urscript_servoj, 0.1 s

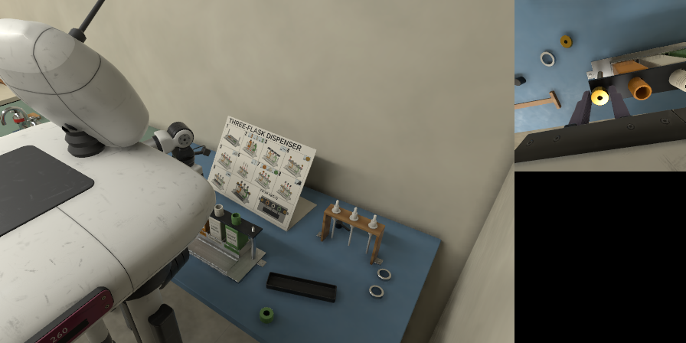R joints -99 92 79 121 82 99 156, 560 255 143, -1 1 -100, 2 -100 -1, 33. Torso joints 628. Base. Camera -49 -482 852, 67 49 -56, 59 -81 -1
servoj([-1.7194, 1.6129, 1.3791, 2.1069, 1.4383, 1.7208, 2.7172])
rq_move(179)
set_torso([0.628])
set_base([0.000, 0.000, 0.0000])

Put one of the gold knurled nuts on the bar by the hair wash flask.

servoj([-1.7206, 1.6258, 1.3885, 2.1070, 1.4297, 1.7071, 2.4649])
rq_move(154)
set_base([0.000, 0.000, -0.0004])
